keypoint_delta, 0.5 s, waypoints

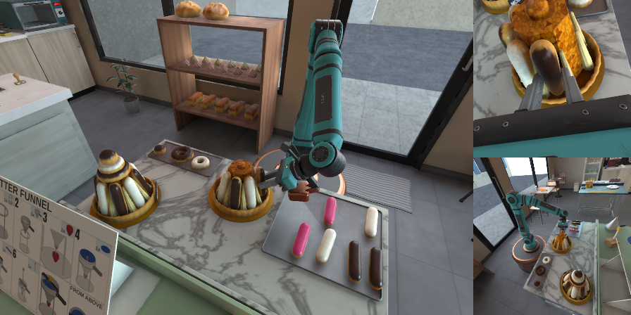R 90 567 585, -76 61 23, 30 0 96, 30. Camera 1444, 0 62 78, 100 0 0

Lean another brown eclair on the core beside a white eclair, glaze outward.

R500512500502502504499502496
